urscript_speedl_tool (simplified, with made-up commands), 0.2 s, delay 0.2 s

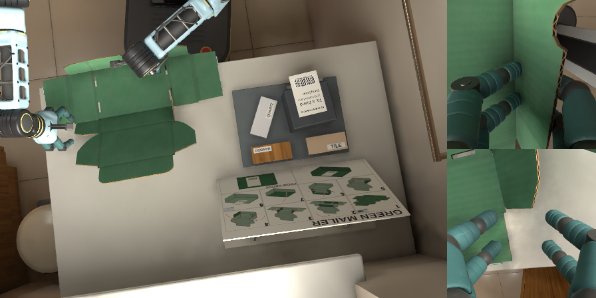R -435 1294 203, 20 98 8, 0 8 -100, 47, tips 19 -31 131, 19 32 131, -19 31 131, -19 -31 131. L -207 1311 411, -6 95 31, -16 -32 93, 0, tips 19 7 130, 19 -6 130, -19 -6 130, -19 7 131. Base. Camera 2134, 0 99 12, 100 0 0

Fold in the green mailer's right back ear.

right: speedl(in_tool([0.032, -0.105, -0.043, -0.02, 0.11, -0.39]), a=5)
right: rq_move(150)
right: set_thumb([0.000, 0.000, 0.000])
right: set_index([0.000, 0.000, 0.000])
right: set_middle([0.000, 0.000, 0.000])
right: set_ring([0.000, 0.000, 0.000])
left: speedl(in_tool([-0.002, -0.001, 0.000, 0.00, 0.00, 0.00]), a=5)
left: rq_move(255)
left: set_thumb([0.000, 0.000, 0.000])
left: set_index([0.000, 0.000, 0.000])
left: set_middle([0.000, -0.004, 0.006])
left: set_ring([0.000, 0.000, -0.005])
set_base([0.000, 0.000, 0.00])
